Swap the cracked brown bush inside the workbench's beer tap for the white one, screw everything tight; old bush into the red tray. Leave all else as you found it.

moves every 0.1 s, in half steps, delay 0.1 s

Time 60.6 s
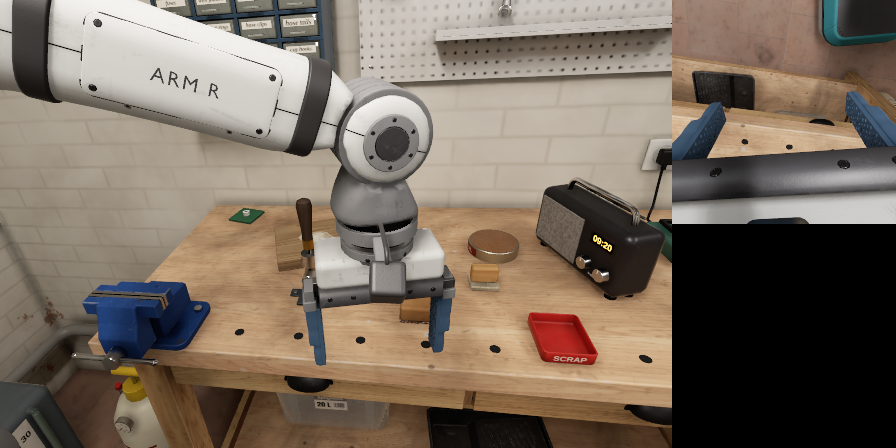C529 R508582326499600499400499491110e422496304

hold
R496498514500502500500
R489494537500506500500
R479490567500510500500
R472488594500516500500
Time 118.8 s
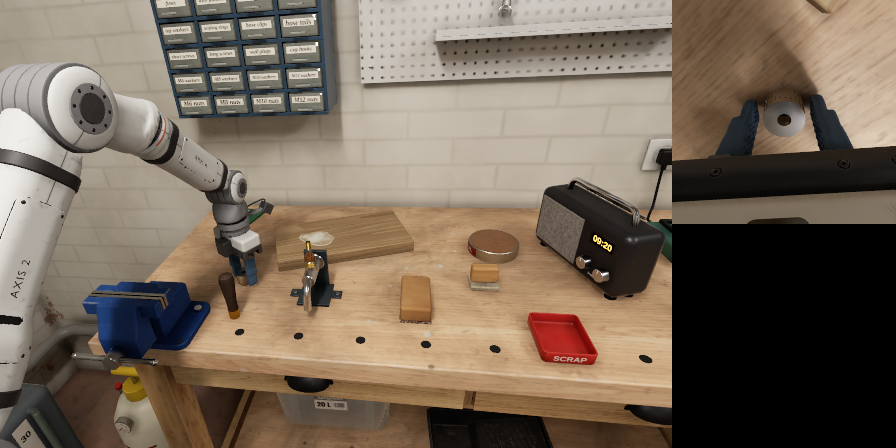C529 R439638437500600499575500434046e420522367

R500476500
R502452499
R509424495500504500500
R521404488500508500500
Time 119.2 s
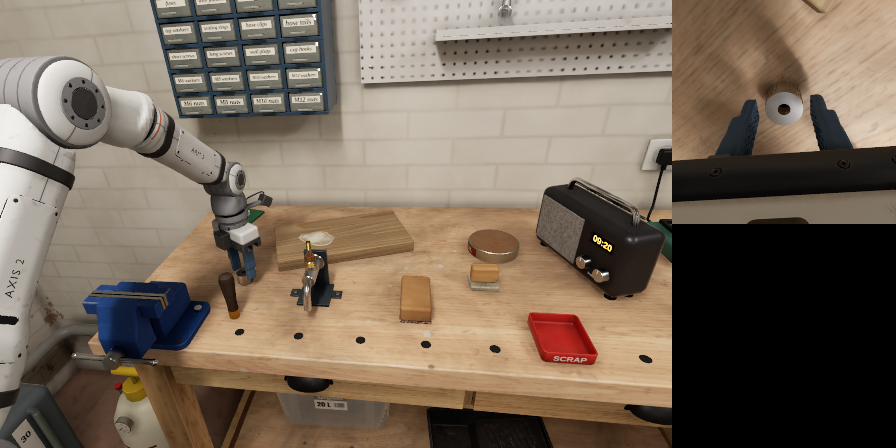C529 R439632437500600499575500434046e419520365

R542396479500514500500
R562398472500516500500
R578410463500518500500
R589422458500518500487
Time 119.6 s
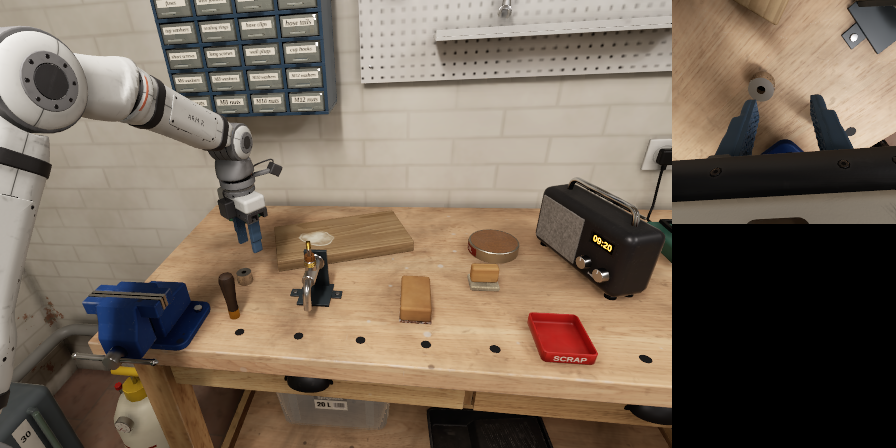C529 R449611433500600500568500427046e420513355

R598434453500520500500
R604448451499518498500
R608472450497518500500
R601500453499516498500
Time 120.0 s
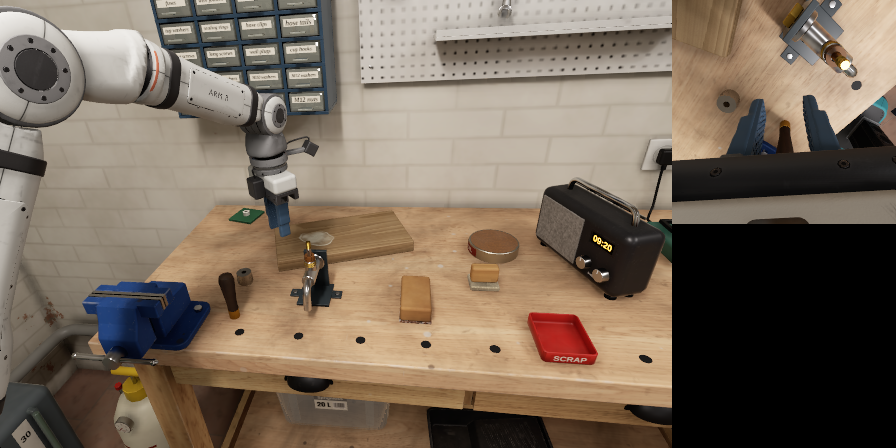C529 R469599423500600500558500418033e426509347

R565538469500512500500
R527564486500508500500
R506568498
R502554499499502498500
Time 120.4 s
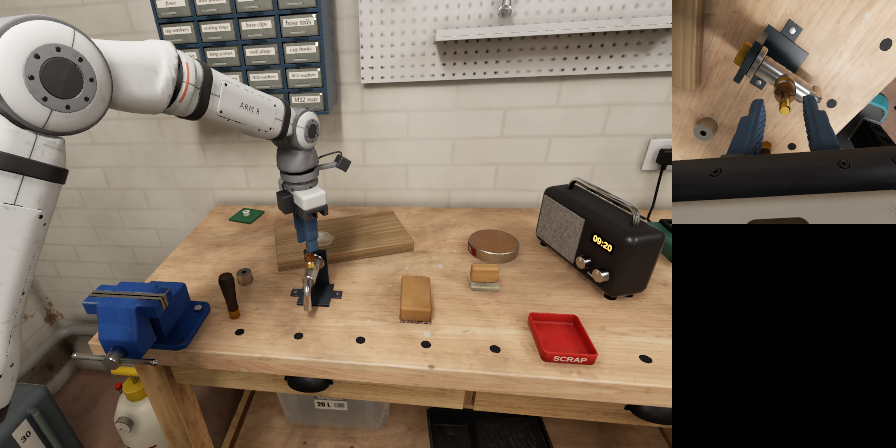C529 R480607418499600499551500414033e433511346

R500528500
R497510500
hold
hold
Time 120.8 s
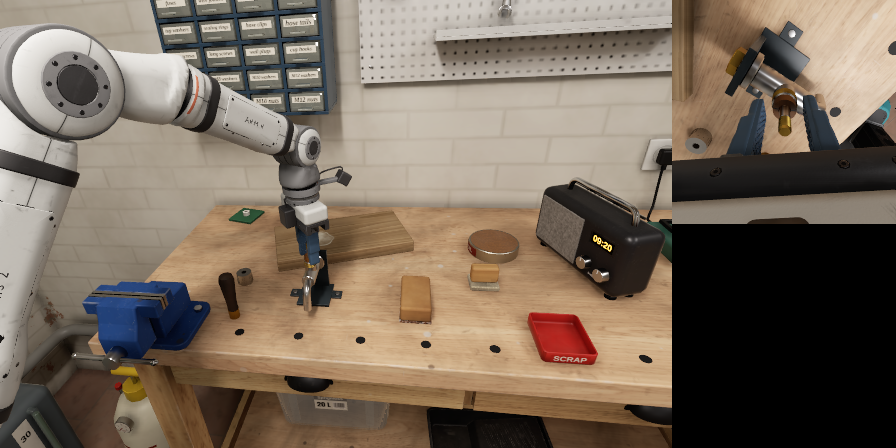C529 R481613418500600499551499414033e434513348

hold
hold
R500500500500500500476
hold
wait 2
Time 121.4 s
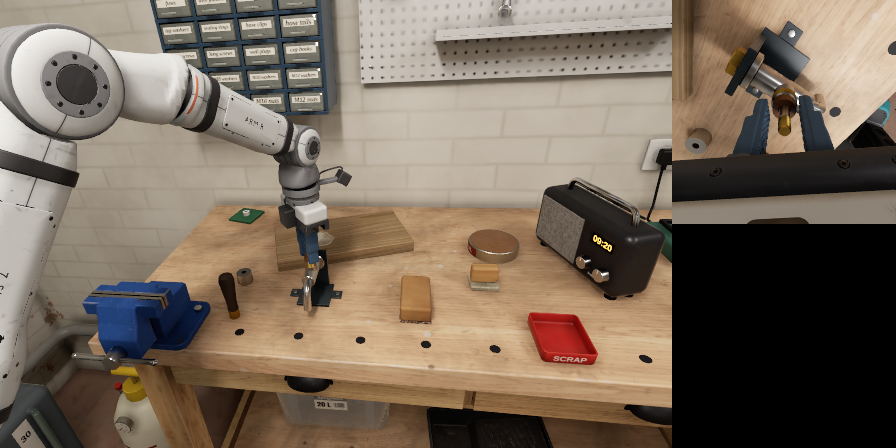C529 R481613418500600499551499414022e434513348

hold
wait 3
R500482500
R500462500
R500448500
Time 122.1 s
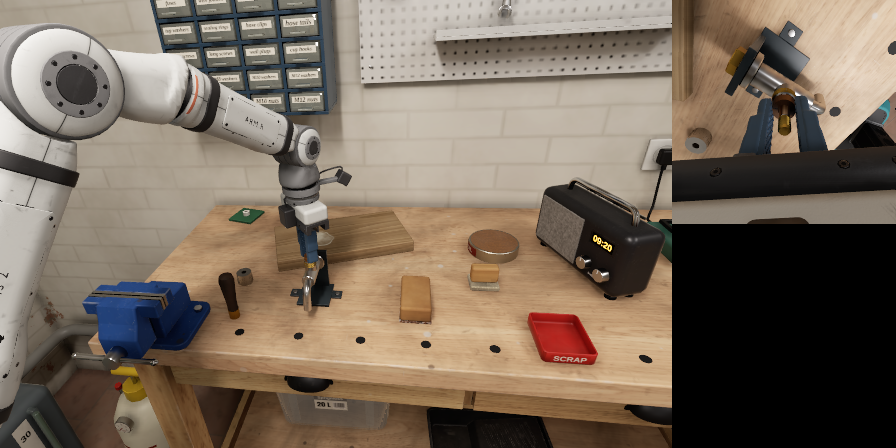C529 R481612418500600499551499414020e434513348

R503450498
R515450496500502500500
R534452488500504497500
R573462476501506492500
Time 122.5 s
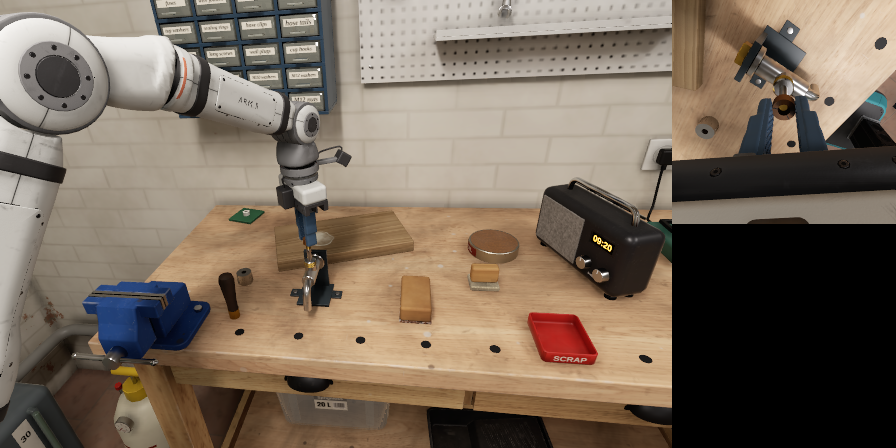C529 R481602417500600499550499414020e433510345

R601478466501508492500
R620492461501510489500
R625500462503512488500
R624504460503514485500
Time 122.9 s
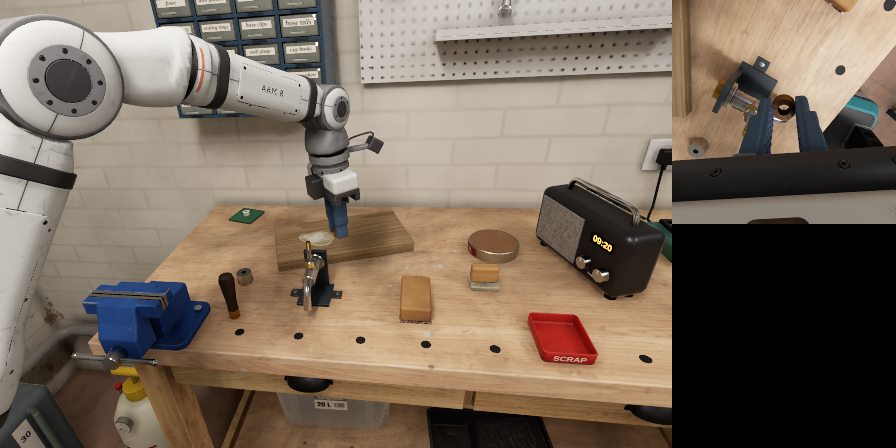C529 R500596411506600500545497411020e439512343

R624510460503514485500
R624514460503514485500
R624516460503514485500
R623518461505514483500
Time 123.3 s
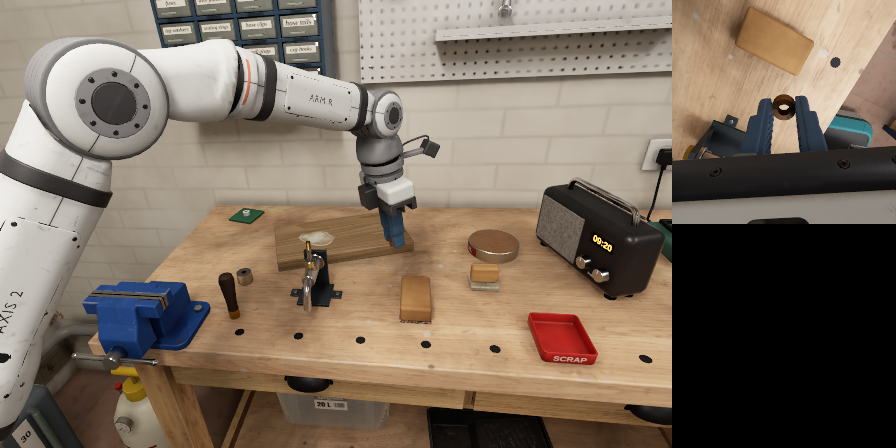C529 R525598403515599501536496407020e449517342

R623520461505514483500
R623522461506514482500
R623526461506514482500
R620530461506514485500
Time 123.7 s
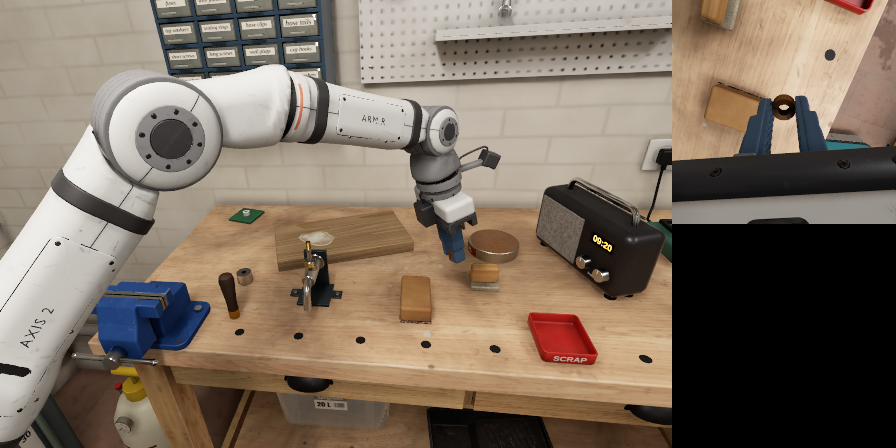C529 R550602395526597502526495404020e461525341

R618536462506512485500
R617542464506512485500
R612548465506512485500
R602560468506510488500
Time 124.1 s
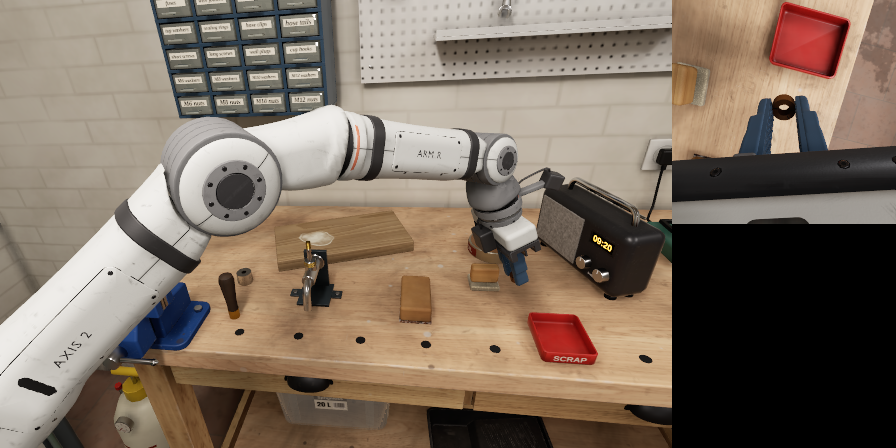C529 R574609387536593503517497402020e474537340

R588570473504508489500
R558566482504506492500
R528552493
R507528499
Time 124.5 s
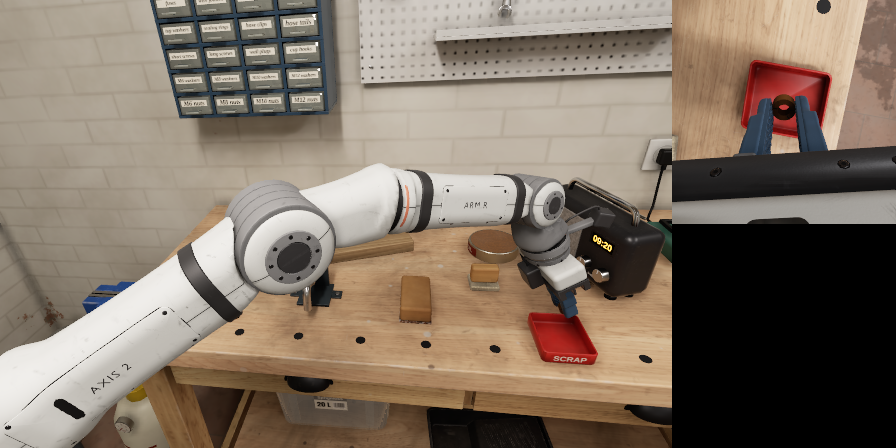C529 R592622381542591504511499401020e484553339

hold
hold
hold
hold
